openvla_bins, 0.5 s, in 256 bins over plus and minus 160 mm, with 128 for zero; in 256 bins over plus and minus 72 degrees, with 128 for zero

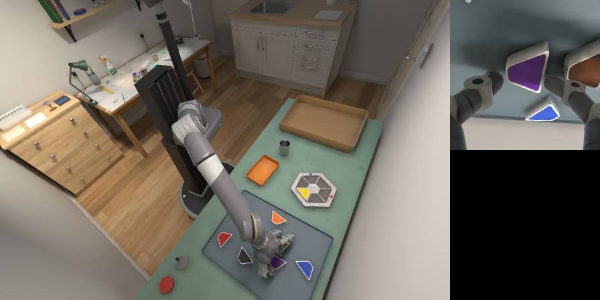R 204 451 828, 44 71 55, 52 -70 49, 47, tips 0 -37 175, 30 119 162, 0 33 178, -30 121 160. Base. Camera 987, -15 -64 -76

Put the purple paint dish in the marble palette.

129 133 134 128 128 128 84 128 128 128 128 130 126 128 128 128 128 128 128 128 128 128
